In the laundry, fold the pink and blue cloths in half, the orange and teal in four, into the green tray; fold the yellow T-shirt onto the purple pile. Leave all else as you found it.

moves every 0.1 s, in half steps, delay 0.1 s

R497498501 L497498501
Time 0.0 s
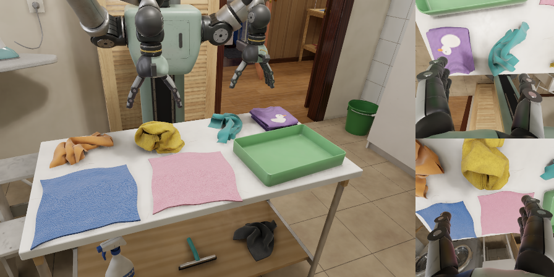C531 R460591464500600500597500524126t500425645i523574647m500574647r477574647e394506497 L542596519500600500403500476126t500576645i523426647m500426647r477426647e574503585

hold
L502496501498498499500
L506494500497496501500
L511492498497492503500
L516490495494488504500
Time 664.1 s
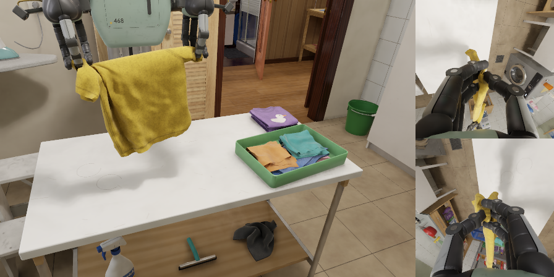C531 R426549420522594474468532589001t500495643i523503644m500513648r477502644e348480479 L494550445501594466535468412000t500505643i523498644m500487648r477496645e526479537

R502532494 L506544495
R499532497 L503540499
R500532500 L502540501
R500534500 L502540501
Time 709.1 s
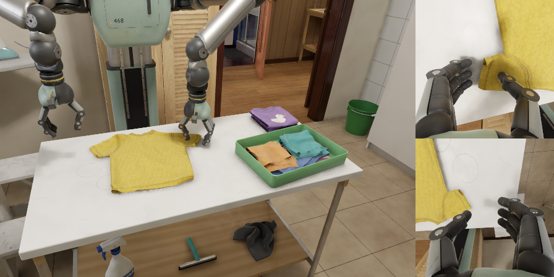C531 R392611453501600500406501465049t500465645i523532647m500532647r477532647e328508474 L492636486500600500401500516048t500533645i523468647m500468647r477468647e536518525

L501504503
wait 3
L501502503
hold
L501502503
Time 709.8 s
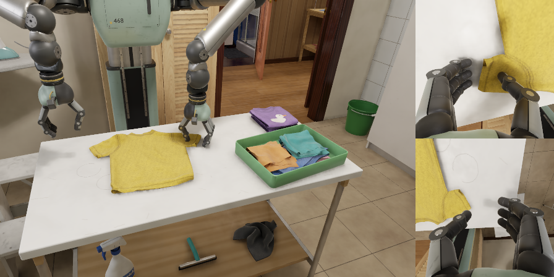C531 R391611453501600500406501465049t500465645i523532647m500532647r477532647e328508474 L492637486500600500401500516047t500533645i523468647m500468647r477468647e536519525

hold
Lt500500499
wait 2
Lt500499500i500501500m500501500r500501500
L499502504t500497500i500502500m500502500r500502500
Lt500494499i500503499m500503499r500503499
L497502503t500490498i500506499m500506499r500506499
L495502503t500491498
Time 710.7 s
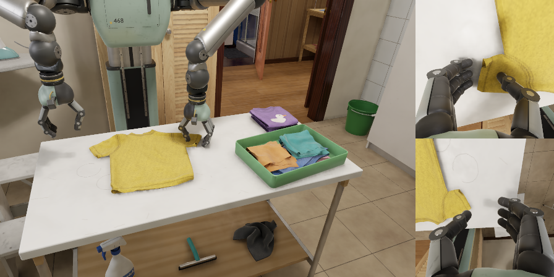C531 R391611453501600500406501465049t500465645i523532647m500532647r477532647e328508474 L492637486500600500401500516043t500531644i523471646m500470646r477471646e536519525

Lt500490498i500506499m500506499r500506499
L497500503t500491498i500506499m500506499r500506499
L494500505t500492499i500506500m500506500r500506500
L495498503t500493499i500505500m500505500r500505500
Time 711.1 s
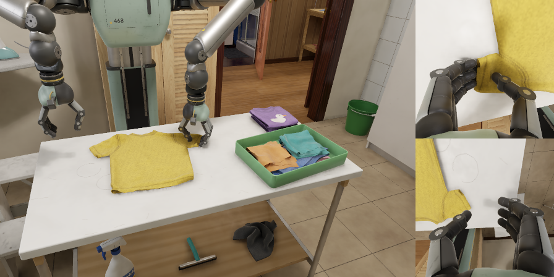C531 R392611453501600500406501465049t500465645i523532647m500532647r477532647e328508474 L491637486500600500401500516025t500520642i523477645m500477645r477477645e535519525

L495498503t500494500i500505500m500505500r500505500
L495500503t500495499i500505499m500505499r500505499
L495500503t500496500i500505500m500504500r500504500
L495498503t500496500i500504500m500504500r500504500
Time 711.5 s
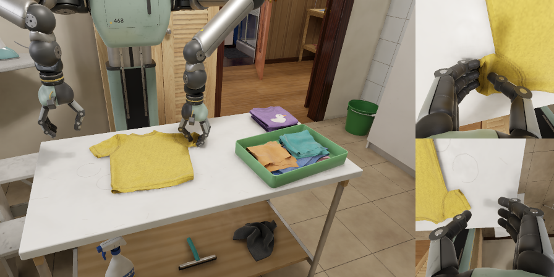C531 R391611453501600500406501465049t500465645i523532647m500532647r477532647e328508474 L490637486500600500401500516015t500514641i523482645m500482645r477482645e535519524

Li500503500r500503500
L497498503t500496500i500503500m500504500r500504500
L495500503i500503500
L495500503t500497500i500503500m500504500r500503500
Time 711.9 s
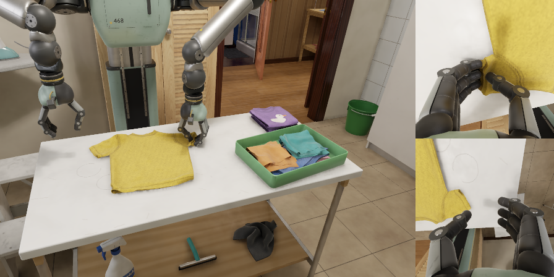C531 R392611453501600500406501465049t500465645i523532647m500532647r477532647e328508474 L489637486500600500401500516006t500510641i523487645m500486645r477487645e534519524

L497498503t500497500i500503500r500503500
L497498503t500497499i500503499m500504499r500503499
L495500503t500496499i500504499m500504499r500504499
L495500503t500496499m500504499
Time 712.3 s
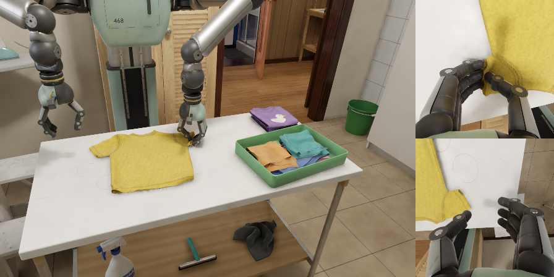C531 R391611453501600500406501465049t500465645i523532647m500532647r477532647e328508474 L488637486500600500401500516001t500508641i523490645m500489645r477490645e534519523

L497498503t500496499i500503500r500503500
L497498503t500496499m500505499
L495500503t500495499i500502500r500502500
Lt500495498i500502499m500506498r500502499
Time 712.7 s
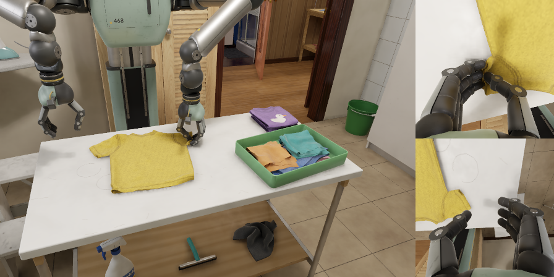C531 R391611453501600500406501465049t500465645i523532647m500532647r477532647e328508474 L487637486500600500401500516000t500507642i523493645m500489646r477493645e533520523

L499500504i500503499r500503499
L499500504t500495498m500507498
Li500502500
hold
L499500502t500494498
Lm500508498
Li500502500
Lt500494497r500501500
Lr500502500
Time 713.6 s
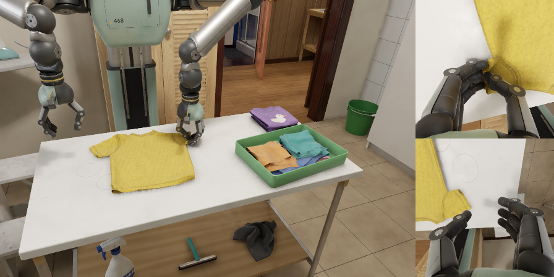C531 R391611453501600500406501465049t500465645i523532647m500532647r477532647e328508474 L486637487500600500401500516000t500506642i523496645m500489647r477496644e533520523

Lt500493497m500509497
hold
Li500502499
hold
Lr500501500
L499496502
L499488502500498500500
L499478502498496499500
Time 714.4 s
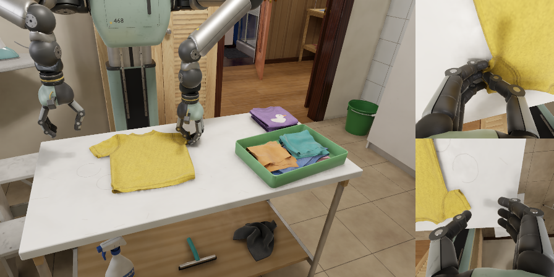C531 R392611453501600500406501465049t500465645i523532647m500532647r477532647e328508474 L486637487500600500401500516000t500506643i523497644m500489647r477497644e533519523

L497472501498494499500m500510497
L496470501500494500500
L494470500500492500500
L492472499500488500500t500493497r500501500
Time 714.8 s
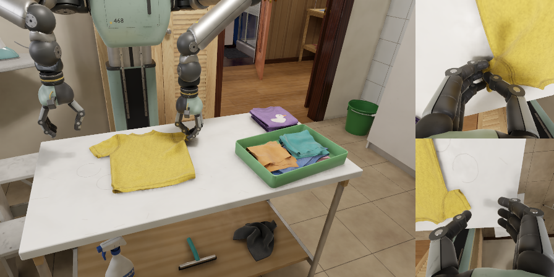C531 R391611453501600500406501465049t500465645i523532647m500532647r477532647e328508474 L485632486500600500401500512000t500506643i523497644m500489647r477498644e533516524

L488472498500486500500
L484472499500488500500i500501500
L482474498502488501500t500492496
L480478496502486501500
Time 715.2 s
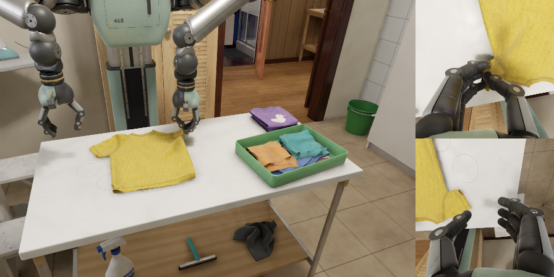C531 R391611453501600500406501465049t500465645i523532647m500532647r477532647e328508474 L482625486501600500400501502000t500506643i523497644m500489647r477498644e533513523

L480480496500486500500i500501500
L480482498500486500500
L478484497500484500500
L476486497500484500500
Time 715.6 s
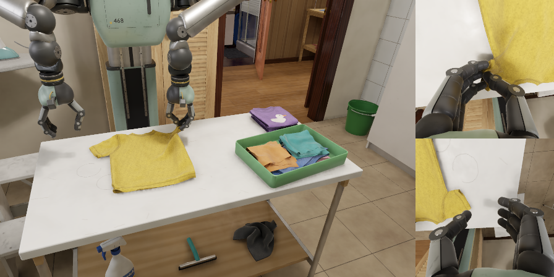C531 R391611453501600500406501465049t500465645i523532647m500532647r477532647e328508474 L478621484500600500400500491000t500506643i523498644m500489647r477498644e530512522

L474488496500484500500
L472490495499484502500
L472492495499486502500
L478492497498488499500
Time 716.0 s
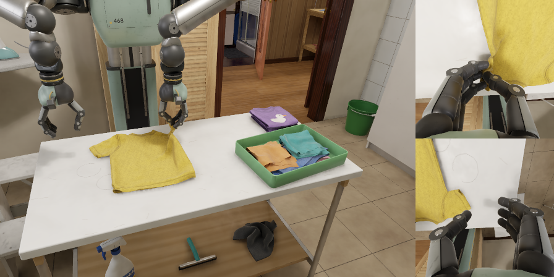C531 R391611453501600500406501465049t500465645i523532647m500532647r477532647e328508474 L472619483500600500402500479000t500506643i523498644m500489647r477498644e527512519

L484494497498490499500
L492498499
hold
hold
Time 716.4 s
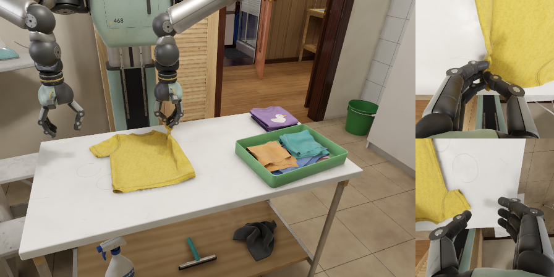C531 R391611453501600500406501465049t500465645i523532647m500532647r477532647e328508474 L469618482500600500404500473000t500505643i523498644m500489647r477498644e524512518

hold
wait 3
L495498503500498500500e487498494
L489498501500494500500e485494493
L484500497500492500500e484500491
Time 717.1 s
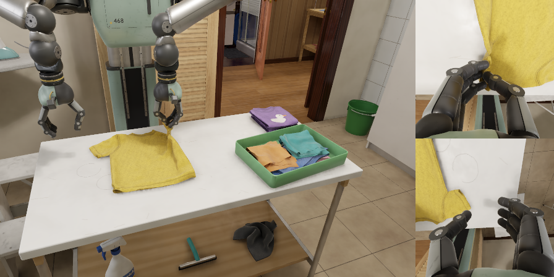C531 R392611453501600500406501465049t500465645i523532647m500532647r477532647e328508474 L468618482500600500404500472000t500505643i523498644m500489647r477498644e523512517

L478502497500490500500e483508488
L475504498500490500500r500501500
L478504497500490500500
R501498504 L478504497500490500500
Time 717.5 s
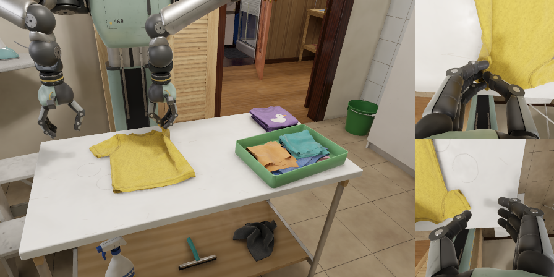C531 R391611453501600500406501465049t500465645i523532647m500532647r477532647e328509474 L463619481500600500406500465000t500505643i523498644m500489647r477499644e520513515

L480504498500490500500i500501500m500511497
L480506498500490500500
L480506498500490500500m500511496
L480506498499492502500t500492496
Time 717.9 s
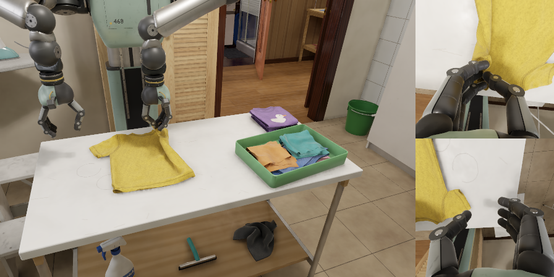C531 R391611453501600500406501465049t500465645i523532647m500532647r477532647e328509474 L458621480501600500409501458000t500505643i523499644m500489648r477499644e515515513

L480508498499492502500
L482512498498492499500
L482512498498494499500
L482512498500494500500
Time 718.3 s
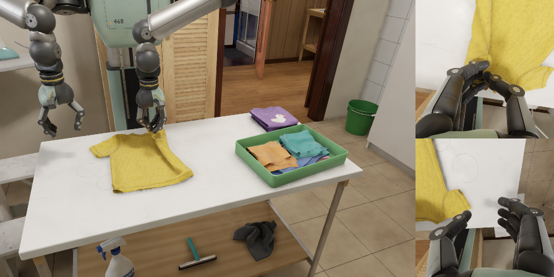C531 R391611453501600500406501465049t500465645i523532647m500532647r477532647e328509474 L454623479500600500412500453000t500505643i523499644m500489648r477499644e512517511

L482514498500494500500
L484516499500494500500
L485516500500492500500
L487512500
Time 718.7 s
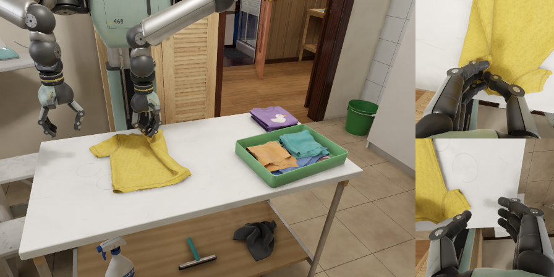C531 R391611453501600500406501465049t500465645i523532647m500532647r477532647e328509474 L450626477500600500414500448000t500505643i523499644m500489648r477499644e508520509

L491508501500496500500
L496504501
hold
hold
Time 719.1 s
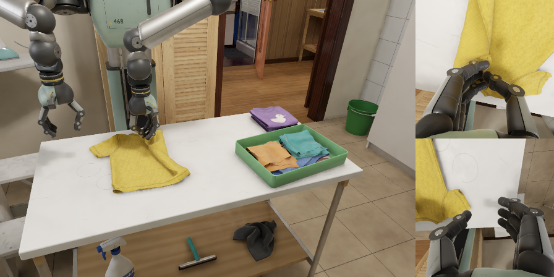C531 R391611453501600500406501465049t500465645i523532647m500532647r477532647e328509474 L448628477501600501416501446000t500505643i523499644m500489648r477499644e506522508

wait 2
L499504502497500501500
L499510502497500503500
L497514503496500505500
L495516503496500507500
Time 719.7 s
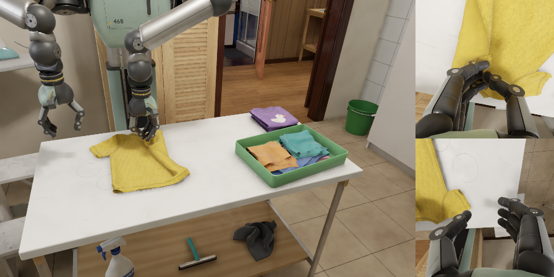C531 R391611453501600500406501465049t500465645i523532647m500532647r477532647e328509474 L447629477499600499416499446000t500505643i523499644m500489648r477499644e506523508

L495510503496500505500t500495498i500498501m500508497r500498501
L496502501497500503500t500501501i500495502m500505498r500494502
L494500500496500505500t500508502i500489502m500499499r500489502
L494500498t500505502i500493502m500502499r500493502
